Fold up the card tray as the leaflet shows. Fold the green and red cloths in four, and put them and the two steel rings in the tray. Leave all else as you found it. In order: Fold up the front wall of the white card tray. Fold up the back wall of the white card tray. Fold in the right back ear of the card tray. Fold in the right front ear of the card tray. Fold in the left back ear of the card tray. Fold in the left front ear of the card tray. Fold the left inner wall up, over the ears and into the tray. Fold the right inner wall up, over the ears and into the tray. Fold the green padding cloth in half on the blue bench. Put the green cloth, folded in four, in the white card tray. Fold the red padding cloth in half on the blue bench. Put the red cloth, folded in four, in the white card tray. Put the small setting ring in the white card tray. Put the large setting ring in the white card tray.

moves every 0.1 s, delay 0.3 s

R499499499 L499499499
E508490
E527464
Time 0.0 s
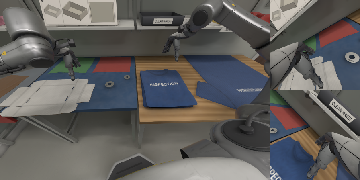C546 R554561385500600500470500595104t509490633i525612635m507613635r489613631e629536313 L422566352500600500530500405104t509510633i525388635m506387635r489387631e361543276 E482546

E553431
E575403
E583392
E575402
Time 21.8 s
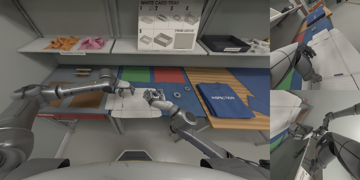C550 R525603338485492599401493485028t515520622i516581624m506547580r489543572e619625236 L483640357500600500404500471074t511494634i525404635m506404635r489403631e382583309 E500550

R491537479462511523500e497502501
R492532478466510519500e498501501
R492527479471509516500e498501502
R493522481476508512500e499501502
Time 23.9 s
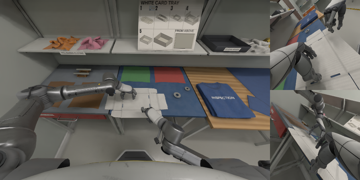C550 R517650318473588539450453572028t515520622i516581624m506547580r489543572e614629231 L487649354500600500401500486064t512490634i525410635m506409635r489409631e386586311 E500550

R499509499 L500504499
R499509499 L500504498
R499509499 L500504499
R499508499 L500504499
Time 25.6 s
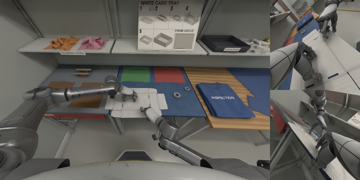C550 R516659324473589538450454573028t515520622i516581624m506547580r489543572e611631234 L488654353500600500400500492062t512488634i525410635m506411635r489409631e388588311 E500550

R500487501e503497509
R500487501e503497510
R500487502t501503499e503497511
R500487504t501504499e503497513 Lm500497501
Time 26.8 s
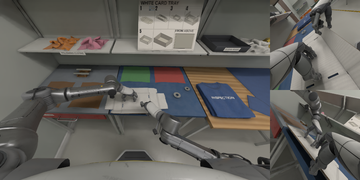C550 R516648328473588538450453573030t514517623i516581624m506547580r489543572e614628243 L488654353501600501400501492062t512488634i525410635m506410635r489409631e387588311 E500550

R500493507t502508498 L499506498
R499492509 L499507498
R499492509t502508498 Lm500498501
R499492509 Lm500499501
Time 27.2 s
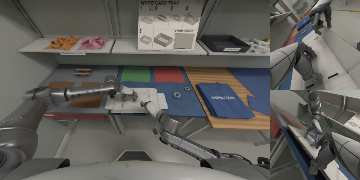C550 R516648329473588538450453573029t514519622i516581624m506547580r489543572e614628244 L488654353501600500400501492063t512488634i525410635m507409635r489409631e387588311 E500550

R500493510t502509499 Lm499499501
R500494510 Li501501500
R500495511 Li501501500
R499496511 Li501501500m501500501
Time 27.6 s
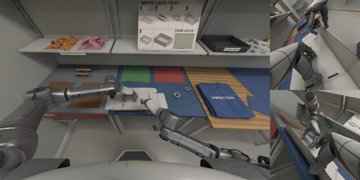C550 R516645333473588538450453573028t515519622i516581624m506547580r489543572e615627249 L488654353501600501400501492063t512488634i524409635m507409635r489409631e388589311 E500550

R499498512
R500499512t501506499 Lt500500501
R500500512
R500502511t501504500
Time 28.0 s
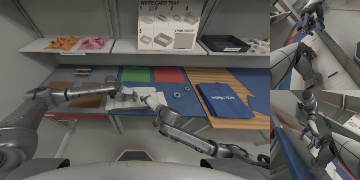C550 R516643336473588538450453573026t515521622i516581624m506547580r489543572e615626253 L488654353501600501400501492062t512488634i525410635m505409635r489409631e388589311 E500550

R500503511t501503500
R500504511t500502500 Lt500498500i499502500m501500500
R500505511 Lt500493499i499504500m500502500
R500504507t500502500 Lt501487499i499507500m500503500
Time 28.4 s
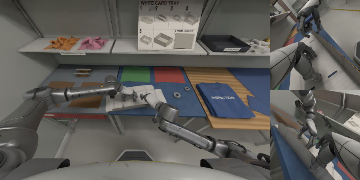C550 R516643342473589538450453573024t515523621i516581624m506547580r489543572e614626257 L488654353500600501400500492063t512489635i525411635m506411635r489409631e388588311 E500550

Rt500501501 Lt501486499i500507500m500503500
Lt500489499i500505500m500502500
L499506498t500494500i501502500m501500500
Rt500501500 Lt499499500i501500500m500498500
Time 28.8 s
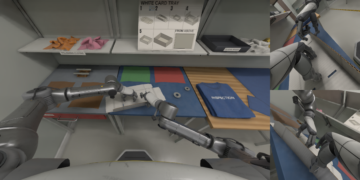C550 R516644345473589538450454573025t515522621i516581624m506547580r489543572e614626259 L488654353500600501400500492060t512488634i524412635m506412635r489409631e388588311 E500550

R501502501500501499500 Lt499502500i501499500
R504503499500503499500 Lt499503500m500498500
R508505496501505500500 Li501498500m500498500
R511506494501507500500e497506482 Lt499504500
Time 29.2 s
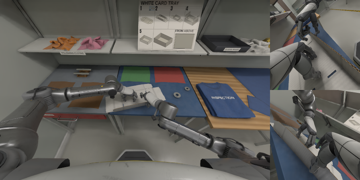C550 R516644345473589538450453573027t515521622i516581624m506547580r489543572e614626259 L488654353500600501400500492052t513482634i524413635m507413635r489409631e388588311 E500550

R511505494500508500500e497506483 L499505498
R510505494500507500500e495507483 L499501498
R510505494500507499500 L499496498t499505500
R510504494500507499500t500501500 L499491498i500498500
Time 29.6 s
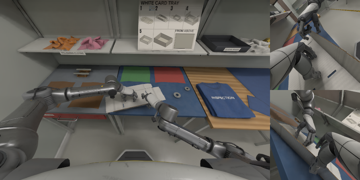C550 R519646344476588540455453576027t515520622i516581624m506547580r489543572e613628254 L488654353500600501400500492054t513482634i524413635m506412635r489409631e388588311 E500550

R510503493500507500500 L500488498r500501500
R506502495t500499500 L500492498t500502500i500499500m500499500
hold
hold
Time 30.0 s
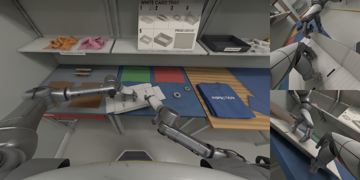C550 R523648341481589542463454580026t515522622i516581624m506547580r489543572e610631246 L488652352500600500400500492059t513487634i525411635m506411635r489409631e387587311 E500550

R500500499t500499500
hold
hold
hold
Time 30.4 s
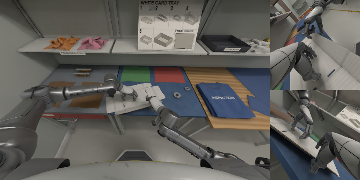C550 R525649341482589543466454582027t515521622i516581624m506547580r489543572e609632244 L488651352500600500400500492062t512488634i525411635m506410635r489410631e387587311 E500550

hold
hold
L501499500500499500500t500503500i500496500m500497500r500497500
L503499500500498500500t499506500i500493500m500493500r500493500
L503500501500497500500t498509500i500490500m500491500r500490500
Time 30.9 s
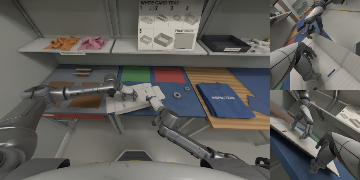C550 R525649340482589543466454582027t515520622i516581624m506547580r489543572e609632243 L488651352500600500400500492062t512488634i525411635m506410635r489410631e387587311 E500550

L503500501500497500500t498511500i500490500m500489500r500489500
L502500501500498500500t498511500i500490500m500489500r500489500
L502499501500498500500t498511500i500491500m500489500r500490500
L503499501501497500500t499509499i500492500m500491500r500491500
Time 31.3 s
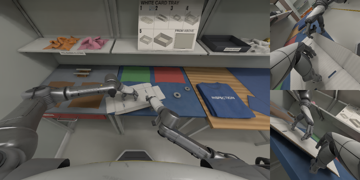C550 R525649340482589543466454582027t515520622i516581624m506547580r489543572e609632243 L489651353500600500401500489077t511495634i525402635m506402635r489402631e388587311 E500550

L503500500501497500500i500495500m500494500r500494500
L502500500500498500500i500497499
L502499501500498500500t500501500
L502499501500497500500
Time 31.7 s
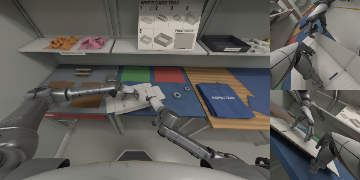C550 R525649340482589543466454582027t515520622i516581624m506547580r489543572e609632243 L490651354500600500401500485103t509509633i525390635m506389635r489389632e388588311 E500550

L502500501500497500500
L502500501500498500500
L503499501501498500500
L503499501501497500500
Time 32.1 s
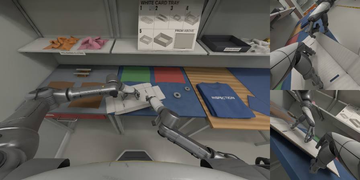C550 R525649340482589543466454582027t515520622i516581624m506547580r489543572e609632243 L491651354500600500402500481104t509510633i525392636m506388635r489387632e389590311 E500550

hold
L501500500500499500500
hold
hold
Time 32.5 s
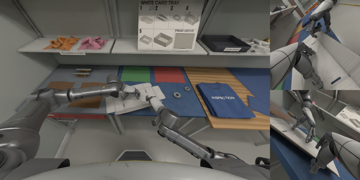C550 R525649340482589543466454582027t515520622i516581624m506547580r489543572e609632243 L492651355500600500402500478104t509510633i525392636m506387635r489387632e390591311 E500550

hold
R501500500 L499500505500498500500
R502501501 L499502511500497500500
R503502501 L499502514500497500500
R503502501 L498503514500497500500
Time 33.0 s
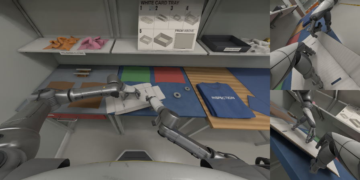C550 R525649340482589543466454582027t515520622i516581624m506547580r489543572e609632243 L493651355500600500403500477104t509510633i525392636m506387635r489387632e391591311 E500550

R503501501 L499503508
R503501501 L500504502501499500500
R503501501 L500505499
R502501500 L500505498500500500500
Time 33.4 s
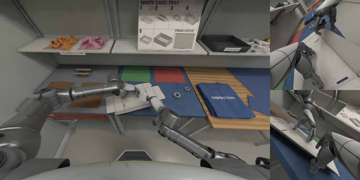C550 R526650341482589543466454582027t515520622i516581624m506547580r489543572e610631243 L492652361500600500404500473104t509510633i525392636m506387635r489387632e392591312 E500550

R500500495500501500500 L501503498500502500500
R499500491500502500500 L502503497500505500500i500494498
R498499489500503500500 L503502495500507501500i500493498
R497499488500504500500 L503502495499507501500i500493498
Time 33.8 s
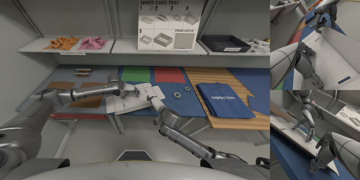C550 R527650342482589543466454582027t515520622i516581624m506547580r489543572e611631243 L492654362500600500404500472104t509510633i525392636m506388635r489387632e393593312 E500550

R497499488500504500500 L504502494499507501500m502500501
R497499488501503500500 L503502494499507501500i501500500
R497500488501503499500 L503502495499507501500i500501500
R497500489500503499500 L504502495499507502500m503500501
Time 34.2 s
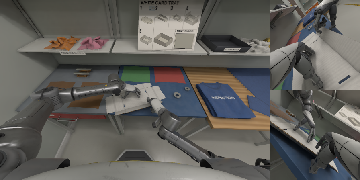C550 R527650338484589543469454583027t515520622i516581624m506547580r489543572e608633238 L493654361501600501402501480104t509510633i525387635m505387635r489387632e393591313 E500550

R496500489500503500500 L504502494499507502500
R496499489500503500500 L503502494499507502500i500497499
R496499489500503500500 L503502494499507501500
R496499490500503500500e492503493 L503502494499507501500
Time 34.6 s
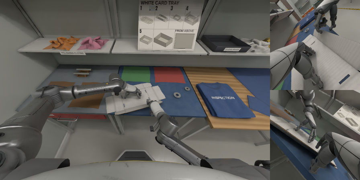C550 R526650333486588545473453584027t515520622i516581624m506547580r489543572e603635233 L495654360501600501401501489104t509510633i525390636m506387635r489387632e395590315 E500550

L502502496
R500500497500501500500 L501502497500502502500
R500500499
Lm501501501
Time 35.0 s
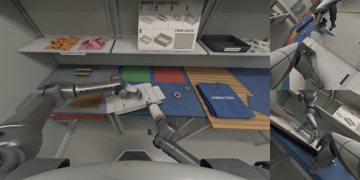C550 R524650329488588545477453585027t515520622i516581624m506547580r489543572e599637228 L496654358502600501400502497104t509510633i524390636m507387635r489387632e396588317 E500550

R500499500 L500501498
R502499503 L499497499499499501500
R504499508500499500500 L499492501499496501500
R504500510 L498492503500492501500m500500499
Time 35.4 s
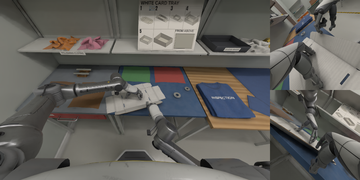C550 R524650329489589545478453586027t515520622i516581624m506547580r489543572e599637227 L496654358501600501400501500104t509510633i524390636m507387635r489387632e397588317 E500550

R504500509500499500500 L497496505500490501500m499500499
R505499509 L496499505500489500500
R505499509500499500500 L496499505500489500500
R505500510 L497499505500489500500
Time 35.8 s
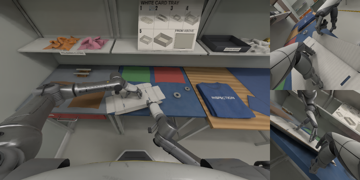C550 R525651332488589545477454586027t515520622i516581624m506547580r489543572e600637230 L496652359500600500400500491104t509510633i524390636m508388636r489387632e396588316 E500550

R504499510 L497500505501490500500
R504499509500499500500 L498502503501494500500
R504499509 L499505500
R505500509501499500500 L500507499
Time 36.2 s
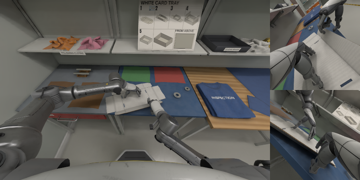C550 R527651336488589545476454585027t515520622i516581624m506547580r489543572e602636234 L494652362500600500403500475104t509510633i524390636m507388635r489387632e394590314 E500550

R505500510 L500507499
R505499509500499500500e507495512 L500507499
R504498509e508495513 L499509499m499499500
R501495509 Lm499498501
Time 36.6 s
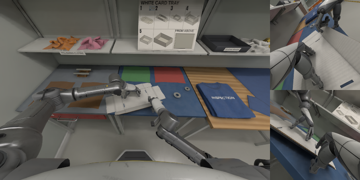C550 R529651341487588545475453585027t515520622i516581624m506547580r489543572e604635237 L494654363500600500404500472104t509510633i524390636m507388635r489387632e394593313 E500550

R499492508
R498490507
R498491507 Li501497499
R498492507 Lm499497502
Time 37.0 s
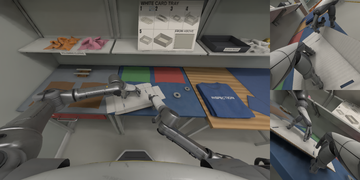C550 R530650345487589544474454585027t515520622i516581624m506547580r489543572e607633242 L494655363502600502404502472104t509510633i524390636m507388634r489387632e394594313 E500550

R498492508
R497493508 Li500499499m498497502
R497494508t501503499
R497494509t501504499 Lm498496501
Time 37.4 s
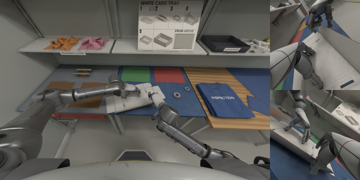C550 R530647348487589545474454585029t514518623i516581624m506547580r489543572e606633247 L494655363502600502404503472104t509510633i525389635m507389635r489387632e394594313 E500550

R497495510t501505499
R497496510t501506499
R497496510t501507499 Lm499496501
R496497510t501508499 Lm500495501
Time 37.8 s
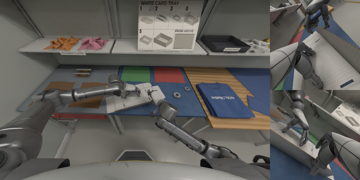C550 R528644352487589545474453585031t514517622i516581624m506547580r489543572e605633251 L494655363503600502404503472104t509510633i525392636m506388636r489387632e394594313 E500550

R496499510
R496500510t502509499
R496501510 Lm501496500
R497502510t502510499
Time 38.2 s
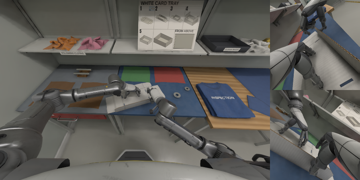C550 R527643356487589544474454585031t514517622i516581624m506547580r489543572e604633256 L494655364503600502404503472103t509510633i525392636m505388636r489387632e394594312 E500550

R497502510e498498510 Lm502496500
R497503510 L500508497
R497505510t501507499 Li500495498
R497506509 Lt500502499i500494498m502496500
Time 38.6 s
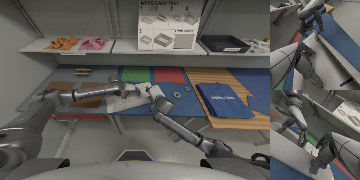C550 R526644360487589544474454585028t515520622i516581624m506547580r489543572e603633259 L494655364502600502404503472103t509509633i525392636m505387635r489387632e394594312 E500550

R498506508t501504499 Li500493498
R499504505 Li500495498m503496500
Rt500502500 Li500498499m503497500
Rt500502501
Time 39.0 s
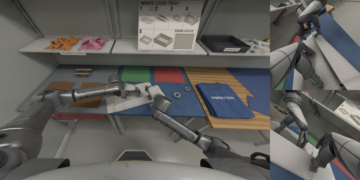C550 R525646364487589544474454585024t515524621i516581624m506547580r489543572e602633262 L494655364502600502404503471104t509509633i524391636m505387635r489387632e394594312 E500550

Rt500501501
Li501496499m503498501
R501499497t500500502 Lt500500499i501495499
R503496493 Li501495498
R504494489t500499502 Lt500498500m503499501
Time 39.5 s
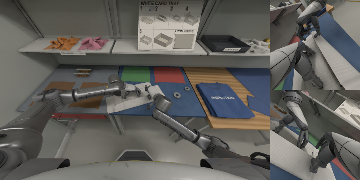C550 R525646364487589544474454585025t515523621i516581624m506547580r489543572e601633263 L494655364502600502404502471104t509510633i524391636m506386635r489387632e394594313 E500550

R504494487 Lt501494502i500499500
R505495485t500498501 Lm502500501
R505497484t500498500
R505499484t500498500 Lm502501501
